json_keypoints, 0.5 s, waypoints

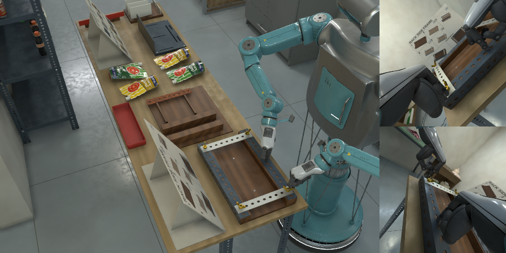R 442 45 907, 12 14 -98, 64 75 18, 0, tips 21 44 80, 17 48 125, 6 44 75. L 423 216 917, 18 -2 -98, -98 10 -18, 0, tips 21 -44 80, 17 -48 125, 6 -44 75. Base. Camera 1116 949 2178, -26 -67 -70, -92 39 -3
{"right": {"points": [428.1, 28.2, 1024.6, 435.6, 37.9, 904.8, 448.3, 52.8, 908.5], "thumb": [21.2, 43.9, 80.4], "index": [17.2, 47.9, 124.6], "middle": [6.1, 43.9, 74.7]}, "left": {"points": [402.3, 217.7, 1035.5, 413.5, 216.6, 915.6, 433.1, 214.6, 919.1], "thumb": [20.8, -44.0, 80.2], "index": [17.2, -47.8, 124.5], "middle": [6.0, -43.6, 74.7]}, "base": [0.0, 0.0, 0.000]}

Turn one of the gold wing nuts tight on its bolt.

{"right": {"points": [428.9, 27.8, 1016.0, 435.5, 35.9, 896.0, 448.3, 50.9, 899.4], "thumb": [21.9, 43.9, 80.8], "index": [16.2, 50.9, 125.5], "middle": [6.0, 43.8, 74.6]}, "left": {"points": [438.5, 213.9, 1034.5, 449.6, 213.1, 914.6, 469.2, 211.2, 918.1], "thumb": [21.5, -43.7, 81.0], "index": [17.8, -45.4, 123.2], "middle": [6.0, -43.6, 74.6]}}
